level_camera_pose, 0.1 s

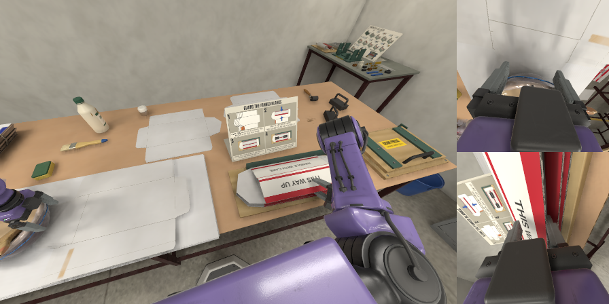R 414 649 338, -32 53 79, 12 85 -52, 50. L -709 611 194, 0 100 0, 25 0 -97, 94. Base. Head -17 50. Camera 1542, 0 76 64, 100 0 0
R603662335468553579512585448050 L323653298500600500525500403094 B500500500 E500500

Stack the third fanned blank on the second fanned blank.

R604661329469555578513583446050 L323653299500600500525500403094
